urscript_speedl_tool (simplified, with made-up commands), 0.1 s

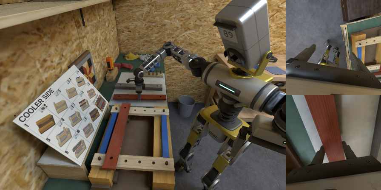R -35 691 908, 0 100 1, 3 -1 100, 54. L 289 348 183, 1 100 0, -86 1 51, 110. Base. Camera 737, -1 60 80, 100 1 0

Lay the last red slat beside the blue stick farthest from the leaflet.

right: speedl(in_tool([-0.018, -0.065, -0.185, -0.03, 0.03, -0.27]), a=5)
right: rq_move(153)
left: speedl(in_tool([0.000, 0.000, 0.000, 0.00, 0.00, 0.00]), a=5)
left: rq_move(0)
set_base([0.000, 0.000, 0.00])
